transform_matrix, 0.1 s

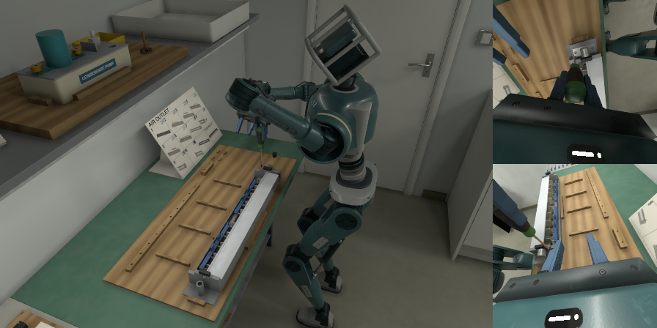R 440 -19 1016, 0 87 -50, 100 0 0, 44. L 332 49 1053, 0 0 -100, -88 47 0, 29. Base. Camera -116 1262 1828, 32 -75 -58, -93 -37 -3
right matrix: 0.002 1.000 -0.003 0.440 0.497 0.002 0.868 -0.019 0.868 -0.004 -0.497 1.016; gripper: 0.044
left matrix: -0.472 -0.882 0.000 0.332 -0.882 0.472 -0.002 0.049 0.002 -0.001 -1.000 1.053; gripper: 0.029
base: 0.000 0.000 0.000

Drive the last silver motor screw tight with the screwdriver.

right matrix: 0.002 1.000 -0.003 0.440 0.497 0.002 0.868 -0.019 0.868 -0.003 -0.497 1.016
left matrix: -0.473 -0.881 0.000 0.329 -0.881 0.473 -0.002 0.046 0.002 -0.001 -1.000 1.050; gripper: 0.000
